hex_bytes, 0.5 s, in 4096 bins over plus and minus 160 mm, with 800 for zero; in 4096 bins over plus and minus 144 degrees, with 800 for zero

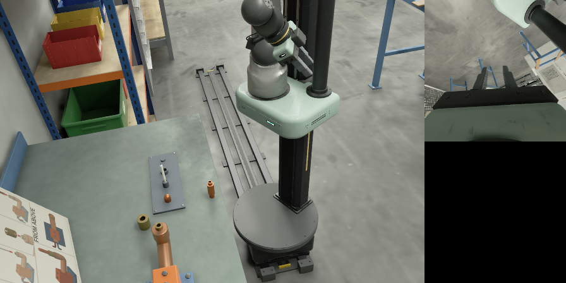R 208 522 944, 60 80 7, 24 -26 94, 34. Base. Camera 1731, -6 62 78, 99 10 0

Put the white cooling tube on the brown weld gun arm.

D486166DE7DC8FE76CB1F800800800
